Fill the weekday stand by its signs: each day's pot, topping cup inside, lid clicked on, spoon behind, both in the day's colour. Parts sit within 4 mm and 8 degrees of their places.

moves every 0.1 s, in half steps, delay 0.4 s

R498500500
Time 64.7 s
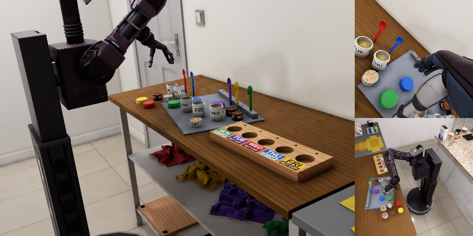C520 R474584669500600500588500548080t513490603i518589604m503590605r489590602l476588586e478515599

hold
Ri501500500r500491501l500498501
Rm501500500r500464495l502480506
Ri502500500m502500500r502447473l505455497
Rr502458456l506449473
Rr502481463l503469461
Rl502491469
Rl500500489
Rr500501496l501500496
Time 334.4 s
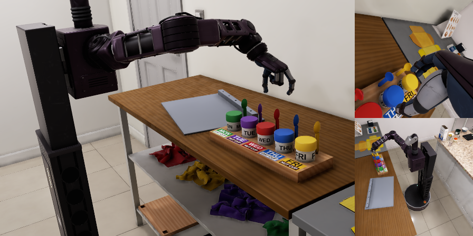C520 R568584529502600498582497443061t513503605i520576605m505576606r492534555l482533550e502529493

hold
hold
hold
hold
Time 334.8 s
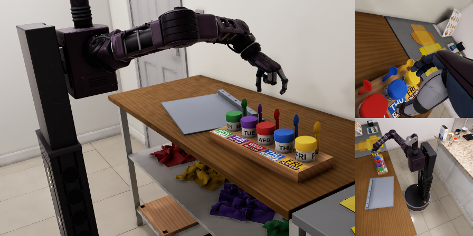C520 R566584530502600498582497443061t513503605i520576605m505576606r492534555l482533550e502527494

R500500500
hold
hold
R498500502
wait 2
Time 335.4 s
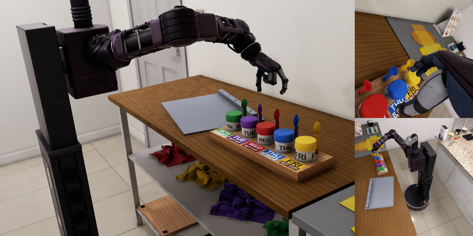C520 R567584530502600498582498443061t513503605i520576605m505576606r492534555l482533550e502527494

hold
hold
hold
hold
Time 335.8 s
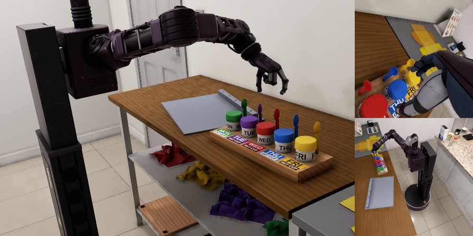C520 R567584530502600498582498443061t513503605i520576605m505576606r492534555l482533550e502527494

hold
hold
hold
hold
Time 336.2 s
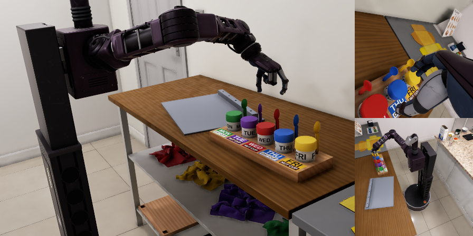C520 R567584530502600498582498443061t513503605i520576605m505576606r492534555l482533550e502527494

done
